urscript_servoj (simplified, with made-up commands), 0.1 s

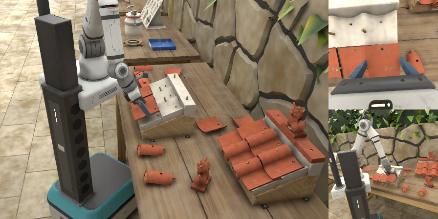R joints 116 24 139 78 31 -148, -1 -383 143, 39 -35 -85, -66 -75 1, 95. Torso joints 556. Base. Camera -951 -1118 880, 71 47 -53, 58 -82 4
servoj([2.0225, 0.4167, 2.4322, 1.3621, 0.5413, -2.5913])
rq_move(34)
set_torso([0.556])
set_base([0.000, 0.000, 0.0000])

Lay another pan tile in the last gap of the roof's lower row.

servoj([2.0071, 0.4658, 2.4280, 1.4525, 0.5304, -2.6779])
rq_move(56)
set_base([0.000, 0.000, 0.0007])
